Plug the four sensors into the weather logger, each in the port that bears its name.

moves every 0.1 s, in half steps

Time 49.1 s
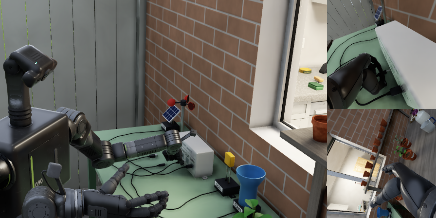C520 R493619461566484573574523437096t515488623i521606624m504606625r487607622l472604602e398684425 L527734703535593512535499406001t518465607i519444608m507455564r490457557l478459552e443701655

L511498503
L513498501
L511498500
L508496500i501506497m500499499r500499499
Lt501493497i501507496
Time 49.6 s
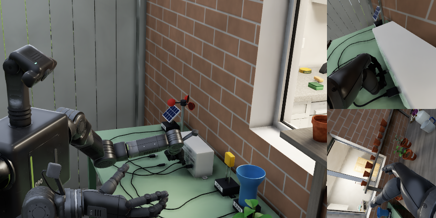C520 R493619461566484573575523437096t515488623i521606624m504606625r487607622l472604602e398684425 L529734704535593512534499406001t517465606i519443608m507455563r490457556l478459551e445700655

Lt501492496i501508495
Lt502491496i502509495
Lt502490495i502510494
Lt503486492i503514491
L504498499t503479487i503520486m500501501
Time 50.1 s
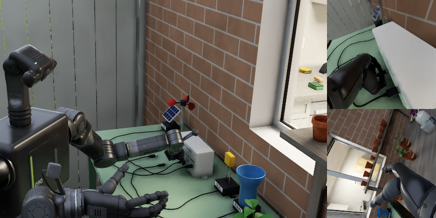C520 R493619461566484573574523437096t515488623i521606624m504606625r487607622l472604602e398684425 L529734704535593512534499406001t517465606i518443608m507455563r490457556l478459551e445700655

L506498500t504478486i505521485m500501500
L510498501
L511498503
L514498503i505521484
L518498504
